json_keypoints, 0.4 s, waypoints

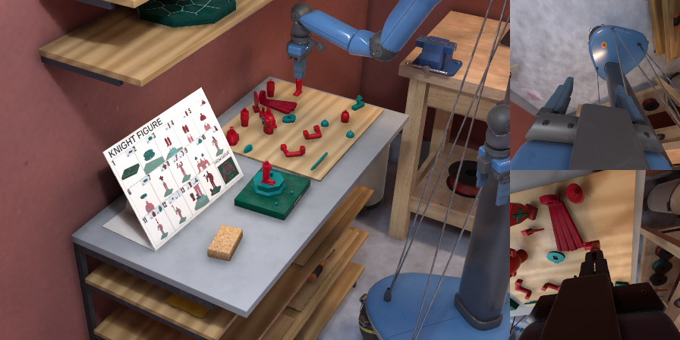R 326 -630 977, 0 -1 -100, -77 -63 1, 8. L 132 215 1010, -7 1 -100, 0 -100 -1, 78. Base. Camera 1272 1484 2170, -29 -77 -57, -94 34 1
{"right": {"points": [326.7, -629.4, 1097.4, 337.1, -621.2, 977.4, 315.6, -638.8, 977.5]}, "left": {"points": [141.0, 214.0, 1129.5, 132.3, 166.2, 1009.4, 132.2, 263.9, 1010.2]}, "base": [0.0, 0.0, 0.000]}

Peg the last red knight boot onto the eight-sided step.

{"right": {"points": [403.7, -501.5, 1110.5, 407.9, -492.5, 990.5, 399.6, -510.7, 990.6]}, "left": {"points": [141.2, 214.1, 1129.4, 132.4, 166.2, 1009.4, 132.4, 263.9, 1010.2]}, "base": [0.1, 0.1, 0.000]}
